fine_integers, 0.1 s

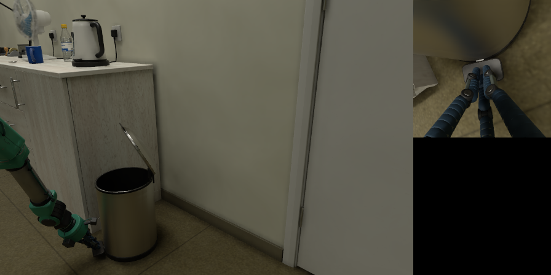R 681 445 53, 51 6 -86, 11 -99 -1, 8. Camera 219 -648 924, 70 64 -32, 67 -74 -1
68072,44542,5271,-29883,-1589,-8296,785

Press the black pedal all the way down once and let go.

66867,45100,8618,-29918,-1610,-8333,2684
